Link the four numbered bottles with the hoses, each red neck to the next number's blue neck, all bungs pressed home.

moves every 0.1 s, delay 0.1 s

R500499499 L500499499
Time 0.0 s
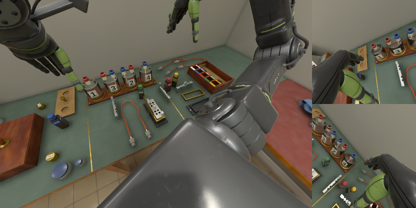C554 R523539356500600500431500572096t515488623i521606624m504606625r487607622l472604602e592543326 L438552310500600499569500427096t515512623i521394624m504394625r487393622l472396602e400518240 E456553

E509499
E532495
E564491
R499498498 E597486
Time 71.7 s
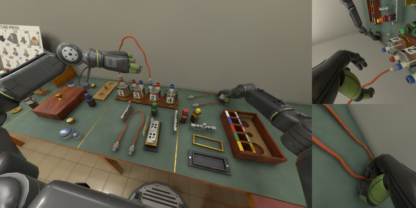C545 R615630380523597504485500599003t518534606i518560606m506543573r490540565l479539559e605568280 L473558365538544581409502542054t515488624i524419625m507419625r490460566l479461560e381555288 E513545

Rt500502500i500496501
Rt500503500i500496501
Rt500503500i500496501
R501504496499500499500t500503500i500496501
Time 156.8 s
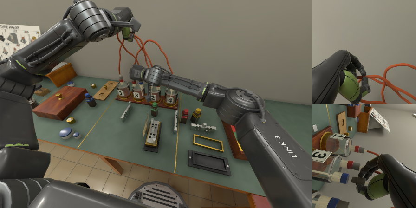C545 R475582386505550586401488512015t515530624i524559625m505562625r490542556l478542551e560556300 L477528379516571569484571431000t518466607i519448609m507455563r490457556l478459551e399543306 E513545

R501506499499500496500
R501506498499500497500 L501499499
R501505498
R501505499
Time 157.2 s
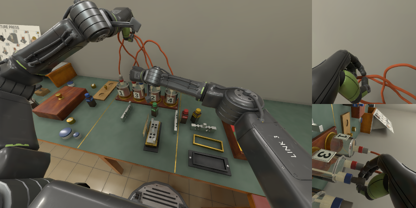C545 R475585386507551586401492513015t515530624i524559625m505562625r490542556l478542551e559555300 L477528379516571569484571431000t518466607i519448609m507455563r490457556l478459551e399543306 E513545

R502505499
R503507499
R504508500
R504507501
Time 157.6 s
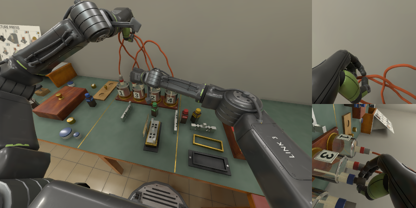C545 R475587386506551586401492512015t514530624i524559625m505562625r490542556l478542551e559557300 L477528379516571569484571431000t518466607i519448609m507455563r490457556l478459551e399543306 E513545

hold
hold
R505506500
R506509500
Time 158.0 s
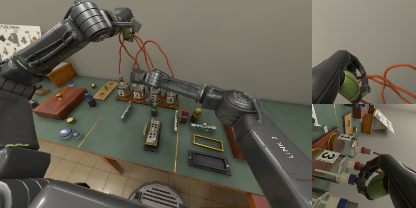C545 R475587386506551586401492512015t514531624i524559625m505562625r490542556l478542551e559557300 L477528379516571569484571431000t518466607i519448609m507455563r490457556l478459551e399543306 E513545

R507512501
R508515502
R509517503i498487496m501486494r500501500
R510516503499502499500
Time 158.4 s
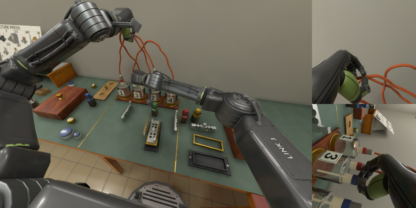C545 R476589386505550586401491511015t513532624i523560625m505563625r490542556l478542551e560559300 L477528380516571569484571431000t518466607i519448609m507455563r490457556l478459551e399543307 E513545

R510516504
R511516505
R512516503
R513516502
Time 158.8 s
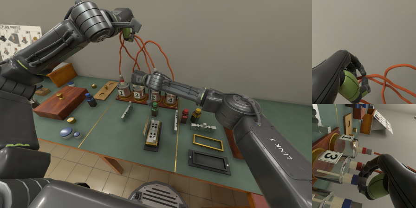C545 R476589386505549587401490511015t513532624i523561626m507564626r490543556l478542551e561561301 L477528380516571569484571431000t518466607i519448609m507455563r490457556l478459551e399543307 E513545

R511516502
R508515501
R506510502
R504503503
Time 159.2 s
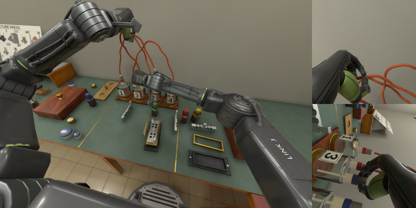C545 R476589386505549587401490511015t513533624i523561626m507564626r490543556l478542551e561561300 L477528380516571569484571431000t518466607i519448609m507455563r490457556l478459551e399543307 E513545

R501499502
R499495501
R499495500t503524490i498487495m498487494l500500499
hold
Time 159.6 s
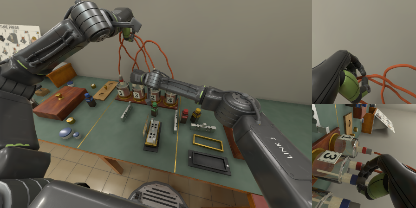C545 R475588386507551586401492513015t515531624i524560626m507563626r490543556l478542551e559559300 L477528379516571569484571431000t518466607i519448609m507455563r490457556l478459551e399543306 E513545

hold
hold
hold
hold
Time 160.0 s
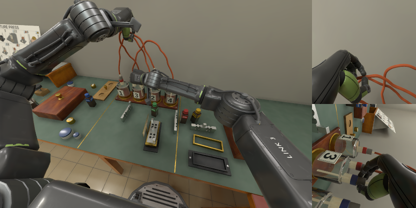C545 R475588385507551585401492513015t515531624i524560625m506562625r490543556l478542551e559558300 L477528379516571569484571431000t518466607i519448609m507455563r490457556l478459551e399543306 E513545

hold
hold
Rt501526490i498489496m500489495
hold
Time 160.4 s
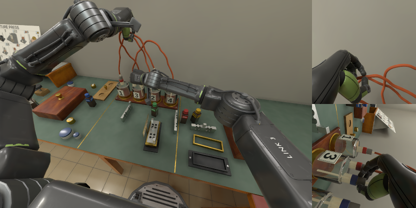C545 R475588385507551585401493513015t515531624i524559625m506562625r490543556l478542551e559558300 L477528379516571569484571431000t518466607i519448609m507455563r490457556l478459551e399543306 E513545

hold
hold
hold
hold
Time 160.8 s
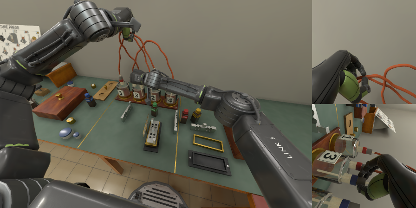C545 R475588385508551585401493513015t514531624i524559625m507562625r490543556l478542551e559558300 L477528379516571569484571431000t518466607i519448609m507455563r490457556l478459551e399543306 E513545

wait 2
R501497500t500516495i498493498m500493497
R501498500t500503500i500499500m500499500
Rt500498500i500502500m500502500
R501498499t500497500i500504500m500504500
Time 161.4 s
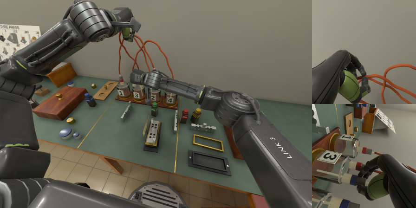C545 R475588386507551586401492513017t514529624i524560626m507563626r490543556l478542551e559558300 L477528379516571569484571431000t518466607i519448609m507455563r490457556l478459551e399543306 E513545

R500497493t500493499i500510499m500508499r500499501l500499501
R500494485t500481499i500521499m500519499r500500503l501497503
R500491476500500499500t501485500i500517500m499515500r500498506l500499504
R502487469500500497500r500499503l501499503
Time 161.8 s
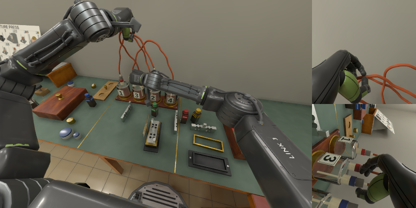C545 R475587381507551586401492513044t514517624i524576625m507577625r490543558l478539552e561559299 L477528379516571569484571431000t518466607i519448609m507455563r490457556l478459551e399543306 E513545

R507479465500500495500m500502500r500497504l501500505e517482499
R512473463500500493500r500498504e519471497
R518468466500500492500l500500504e518468496
R523466471500500492500t500501500l500500502e521468493
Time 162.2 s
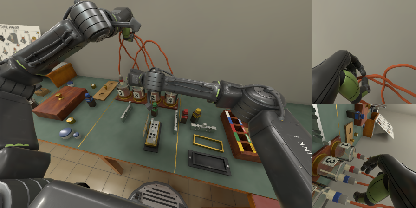C545 R478577367511550586401501513055t515512624i524581625m507582625r490540564l479539558e568551299 L477528379516571569484571431000t518466607i519448609m507455563r490457556l478459551e399542306 E513545

R527463477500500492500r500501502
R529464481499500493500
R526466488499500493500
R523472494500500494500
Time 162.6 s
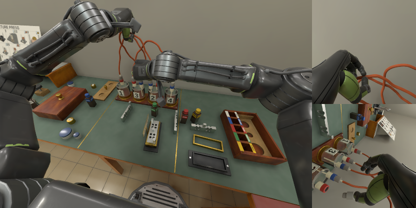C545 R490562358517548586401512512054t515512624i524581625m507582625r490540566l479539559e578538295 L477528379516571569484571431000t518466607i519448609m507455563r490457556l478459551e398543306 E513545

R517481500500500495500
R512488505500500495500
R506494504
hold
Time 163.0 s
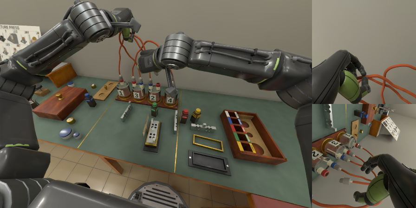C545 R497555359520546586403520512054t515512624i524581625m507582625r490540566l479539559e582531292 L477528379516571569484571431000t518466607i519448609m507455563r490457556l478459551e398543306 E513545

L501498498
hold
R501499499
R500503501501500499500
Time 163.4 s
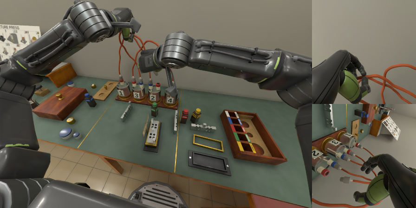C545 R497555359520547586403520512054t515512624i524581625m507582625r490540566l479539559e582531291 L477528379516571569484571431000t518466607i519448609m507455563r490457556l478459551e398543306 E513545

R500508504503499499500
R499514507504498499500
R500518509505498498500
R500518511507498497500
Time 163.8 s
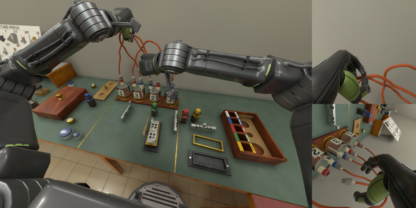C545 R496560362520542588403521512054t515512624i524581625m507582625r490540566l479539559e582534292 L477528379516571569484571431000t518466607i519448609m507455563r490457556l478459551e398543306 E513545

R500517512508497497500
R501512510508497497500
R502506507506498497500
R502502503503499499500
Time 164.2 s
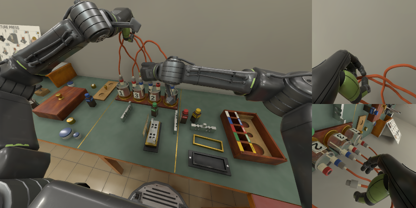C545 R496566367518531593404524510054t515512624i524581625m507582625r490540566l479539559e581540294 L477528379516571569484571431000t518466607i519448609m507455563r490457556l478459551e398543306 E513545

hold
hold
hold
R502501507t500505500i500495500m500495500
R504503515500500499500e494499502
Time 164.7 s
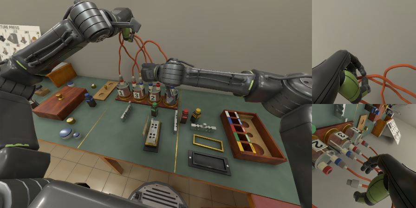C545 R496567368517530594404524510054t515512624i524581625m507582625r490540566l479539559e582541294 L477528379516571569484571431000t518466607i519448609m507455563r490457556l478459551e398543306 E513545

R504504518t500505500i500495500m500495500e494499502
R504503516t500504500i500495500m500495500
R503502509t500503500i500495500m500495500
Rt500503500i500495500m500495500
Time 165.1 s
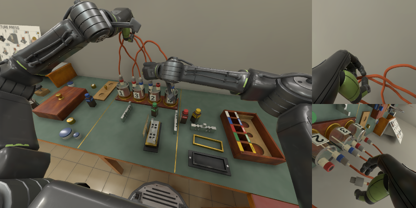C545 R498569375518530594404526510043t515518624i524575625m507576625r490540566l479539559e580541295 L477528379516571569484571431000t518466607i519448609m507455563r490457556l478459551e398543306 E513545

Rt500503500i500495500m500495500
Rt500504500i500495500m500495500
Rt500504500i500495500m500495500
Rt500504500i500495500m500495500
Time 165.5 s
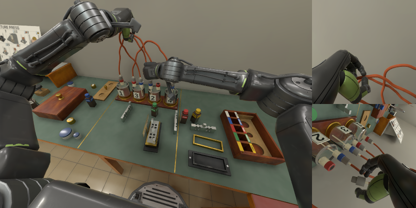C545 R498569376518530594404525510033t515521624i524569625m507569625r490540566l479539559e580542295 L477528379516571569484571431000t518466607i519448609m507455563r490457556l478459551e398543306 E513545

R501499499t500504500i500495500m500495500
Rt500504500i500495500m500495500
Rt500504500i500495500m500495500
Rt499500500i500495500m499500500
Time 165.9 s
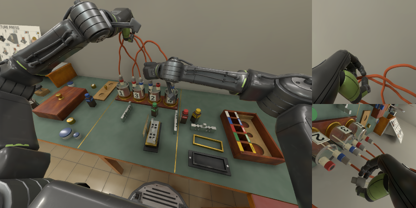C545 R498569376518530594404525510022t516526624i524563625m507563625r490540566l479539559e580542295 L477528379516571569484571431000t518466607i519448609m507455563r490457556l478459551e398543306 E513545

Ri499495500
Rt500502500i499499500m500498500
Rt501513497i499497498m500493498r500500499l500500499
Rt503523494i498492497m500489496r500500497l501500497
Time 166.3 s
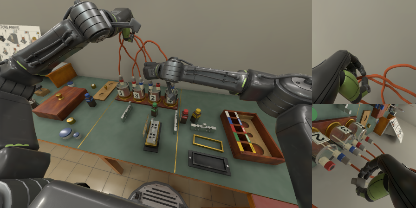C545 R498569376518530594404525510021t515525625i524559626m506563626r490540566l479539559e580542295 L477528379516571569484571431000t518466607i519448609m507455563r490457556l478459551e398543306 E513545

Rt503528490i498488495m499487494
Rt503526491r500500497
Ri498486495m499486494r500500497l501500498 Lt500497498i501502497m500500502r500501502l500500501
Rl500500498 Lt500504499i499491499m500501504r500504504l500501503
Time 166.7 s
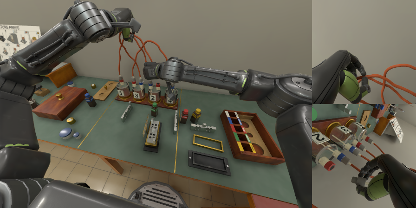C545 R498569376518530594404525510017t515529624i524559625m506561625r490540563l479539557e580542295 L477528379516571569484571431000t518466607i519448609m507455563r490457556l478459551e398543306 E513545

Rr500500497l500500498 Lt499509500i498483499m500503509r500502508l500501505
Rm500487494r500500497l500500498 Lt499510502i497483500m500501508r500501507l500501504
Lt499507501i498490500m500500506
Rt502526491i497487495r500501497l500501498 Lt500502500m500499503r500500502l500500502
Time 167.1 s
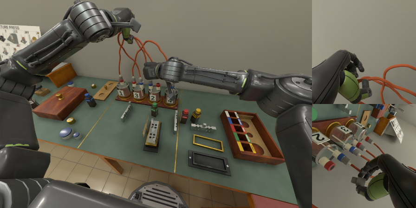C545 R498569376518530594404526510017t515528624i524558625m506561625r490540560l479539554e580542295 L477528379516571569484571431013t517473607i517434608m507458571r490460563l478460556e398543306 E513545

Lr500500502
Lr500500501
Rr499501499l500501499 Ll501501502
R501499499 L501498498
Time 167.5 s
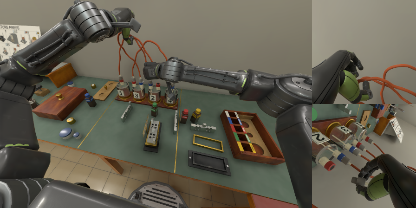C545 R498569376518530594404525510017t515528624i523559625m506561625r491541557l479540552e580542295 L477528379516571569484571431017t517476607i517430608m507457574r490460566l478460558e398543306 E513545

R502502500500500503500 L500494494499500500500
R504506502499500507500r500502499l500501499 L499489489497500501500
R506509503498500511500 L498482484495500502500
R507511504498500514500 L496476479493500502500
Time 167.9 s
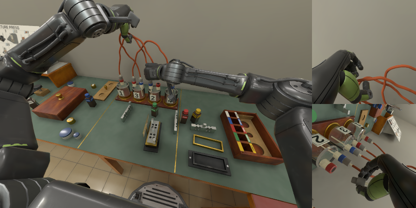C545 R499572377516532593402519510017t515528624i523559625m506561625r490543556l478542551e581544295 L476525376515573567483568429017t517475607i517430608m507457574r490460566l479461559e399541305 E513545

R507513504498501515500 L493472473490500502500
R506513504498501516500 L490469470487500503500
R504512502498500516500 L484469470485500503500
R505511502498500514500 L479473471485501503500
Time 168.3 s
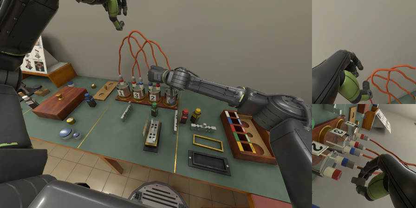C545 R501578379508539592401496510017t515528624i523559625m506561625r490543556l478542551e585556294 L472513365512584554481555419017t517475607i517430608m507457574r490460566l479461559e400533304 E513545

R503510501499501511500 L477481476487501503500e498483490
R502508500500501507500 L477488483489500503500
R501504499500500504500 L480494489492499502500
R501500499 L486497493495500502500
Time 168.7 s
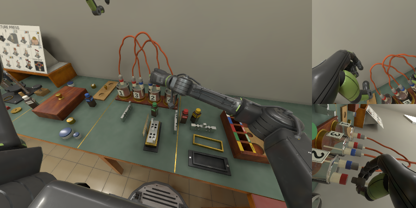C545 R501582380503541591402482511017t515528624i523559625m506561625r490543556l478542551e587567292 L461506356509592537479538410017t517475607i517430608m507457574r490460566l479461559e400525301 E513545

L493498496497500501500
hold
hold
hold
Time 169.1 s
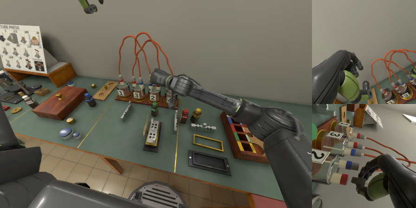C545 R501582380502541591402481511017t515528624i523559625m506561625r490543556l478542550e587568292 L458506354508594533479534409017t517475607i517430608m507457574r490460566l479461559e399524300 E513545

hold
hold
R500498499
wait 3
R500501499499500497500
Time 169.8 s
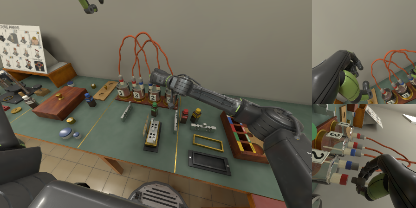C545 R501582380503541591402481511017t515528624i523559625m506561625r490543556l478542550e587567292 L458506354508594533479534409017t517475607i517430608m507457574r490460566l479461559e399524300 E513545

R500503499498500495500
R501503499497500494500
R501502499497500494500
R500502499i499488495
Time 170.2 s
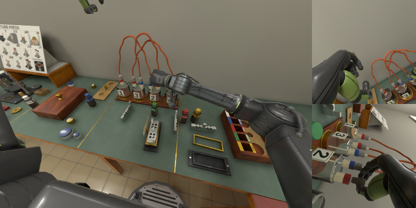C545 R501584380506544590401489512017t515528624i523559625m506561625r490543556l478542550e586564293 L458506354508594533479534409017t517475607i517430608m507457574r490460566l479461559e399524300 E513545

R500503498
R502505499
R502505499500500500500
R503507499
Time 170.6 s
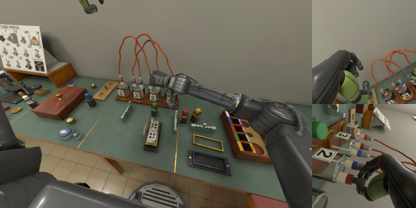C545 R501586380506545589401491512016t515528624i525558625m506561625r490543556l478542551e586563293 L458506354508594533479534409017t517475607i517430608m507457574r490460566l479461559e399524300 E513545

R504508499
R504507500
hold
L501499499
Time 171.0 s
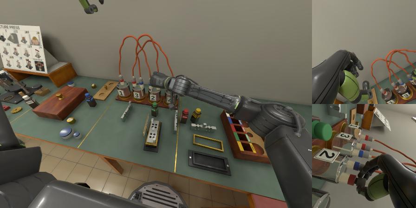C545 R502587380506544590401491511016t514528624i525558625m506561625r490543556l478542550e586564293 L458506354508594534479535409017t517475607i517430608m507457574r490460566l479461559e399524300 E513545

hold
R504504500
R505507500
R507510501
R508512501
R509515502
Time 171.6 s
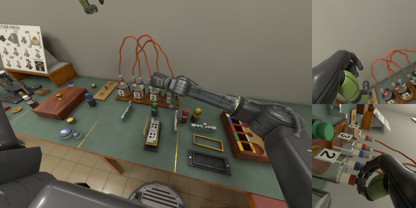C545 R502588380505544590401490510016t513529624i525559625m506562625r490543556l478542550e587565293 L458506355508594534479535409017t517475607i517430608m507457574r490460566l479461559e399524300 E513545

R510517502t506525492i497488496m500485494
R511519503t506525491m500486494
R511518504
R512517505
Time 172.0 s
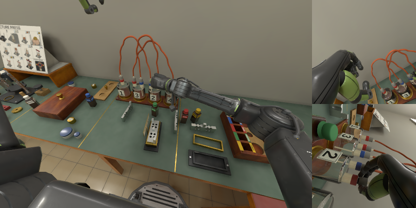C545 R502589381504543590401490510016t510531623i524560626m506563626r490543556l478542550e587567293 L458506355508594534479535409017t517475607i517430608m507457574r490460566l479461559e399524301 E513545

R512517504
R513517503
R511517502
R509516501
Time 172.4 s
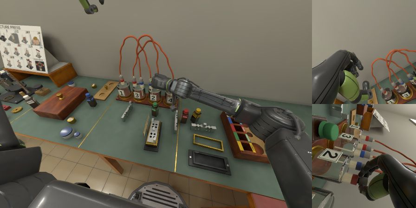C545 R503589380504543590401489509016t510532623i524561626m507564627r490543556l478542550e588567293 L458506355508594534479535409017t517475607i517430608m507457574r490460566l479461559e400524301 E513545

R506510502
R503504503
R500500502
R498496500e496490503
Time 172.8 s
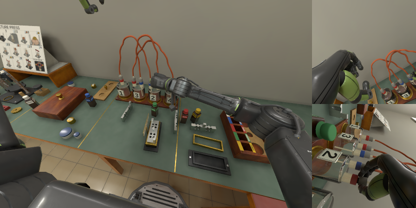C545 R502588380505544590401490511016t512532623i524561626m507564626r490543556l478542550e587566293 L459506355508594534479535409017t517475607i517430608m507457574r490460566l479461559e399524300 E513545

Re496492503
R499497500t504523492
hold
hold
